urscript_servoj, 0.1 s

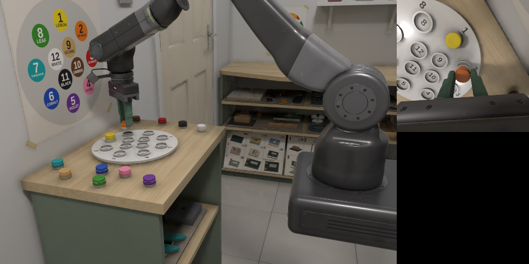R joints 6 56 59 0 64 -62, 685 -131 59, 0 0 -100, 83 -56 0, 28. Torso joints 425. Base. Camera 136 750 383, 32 -89 -34, -94 -33 -3
servoj([0.1043, 0.9843, 1.0349, -0.0004, 1.1210, -1.0803])
rq_move(190)
set_torso([0.425])
set_base([0.000, 0.000, 0.0000])

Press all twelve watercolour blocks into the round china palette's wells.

servoj([0.1069, 0.9996, 1.0417, -0.0004, 1.0992, -1.0829])
rq_move(254)
set_base([0.000, 0.000, 0.0002])
